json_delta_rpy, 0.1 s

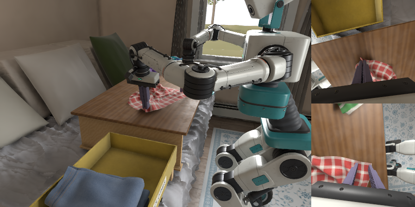R 416 -109 770, 0 0 -100, -96 27 0, 40. L 525 230 797, 0 -26 -97, 100 -6 2, 2. Base. Camera 193 1060 1184, 30 -87 -39, -94 -33 2

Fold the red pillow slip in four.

{"right": {"position": {"x": 0.0, "y": 0.0, "z": -1.9}}, "left": {"grip": 0.03}}
